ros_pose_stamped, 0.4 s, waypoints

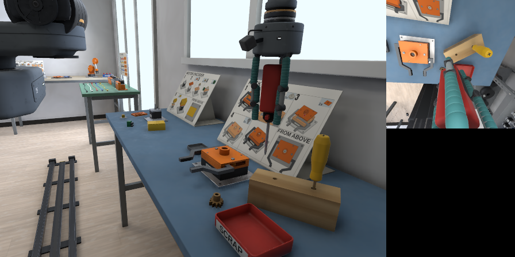R 635 -182 1072, 2 1 -100, 76 -65 1, 48. Base. Camera 229 -595 1199, 43 86 -29, 90 -44 2
pose: {position: {x: 0.6353, y: -0.1822, z: 1.0718}, orientation: {x: -0.909, y: -0.417, z: -0.009, w: 0.001}}
gripper: {position: 0.0480}
base: {forward: 0.0000, left: 0.0000, turn_left: 0.000}

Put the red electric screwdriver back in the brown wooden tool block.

pose: {position: {x: 0.6365, y: -0.2206, z: 1.0598}, orientation: {x: -0.909, y: -0.416, z: -0.010, w: -0.002}}
gripper: {position: 0.0340}
base: {forward: 0.0000, left: 0.0005, turn_left: 0.000}
